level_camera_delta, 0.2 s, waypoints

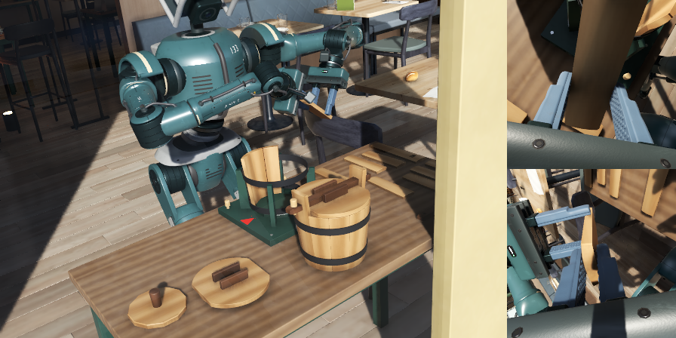R 91 467 1449, 45 57 68, -33 82 -47, 13. L 136 514 1515, -32 82 -47, -83 0 56, 40. Base. Camera 756, -4 41 91, 99 11 0

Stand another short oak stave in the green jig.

R502501502500500500487 L500500500500500500461 B500500500
